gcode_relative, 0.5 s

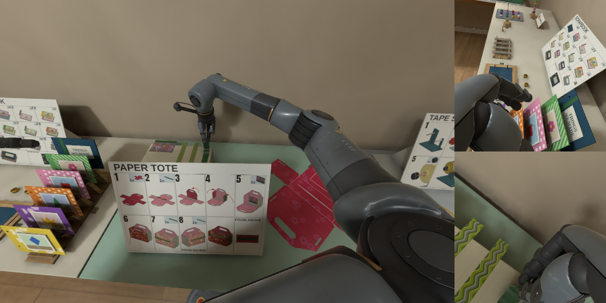R 635 -68 118, -35 13 -93, 87 -32 -37, 0, tips 17 40 124, 24 53 125, 6 53 124, -14 42 56. L 459 353 345, 64 -28 -72, -16 -96 23, 96, tips 17 13 122, 29 -106 123, 6 -107 125, -18 -107 121. Base. Head -16 46. Camera 128 -22 564, 67 -19 -72, -28 -96 0

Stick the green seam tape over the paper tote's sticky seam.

T1 G91 G1 X-47.6 Y18.1 Z54.8
